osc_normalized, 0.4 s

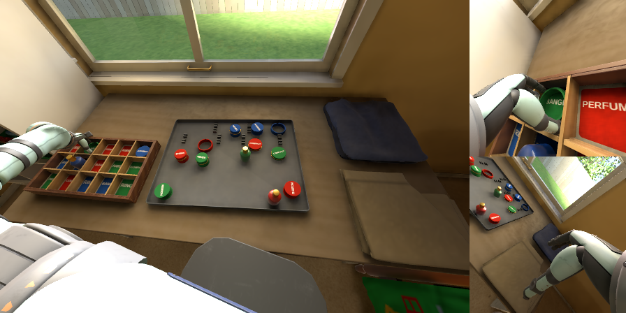R 298 -363 342, -1 0 -100, 92 39 -1, 81, tips 13 -10 103, 18 89 104, 3 90 105. L 338 771 28, 0 0 -100, -54 -84 0, 42, tips 13 -2 104, 13 -75 105, 5 -38 53. Camera 156 27 549, 51 22 -83, 32 -95 -6

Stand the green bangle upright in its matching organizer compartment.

[0.000, 0.000, 0.000, 0.000, 0.000, 0.000, -1.00, 0.000, 0.000, 0.000, 0.000, 0.000, 0.000, 0.000, 0.000, 0.000, -0.003, -0.001, -0.002, 0.000, 0.000, 0.000, -0.15, -0.003, 0.043, 0.000, -0.001, -0.044, -0.001, 0.000, 0.000, 0.000]
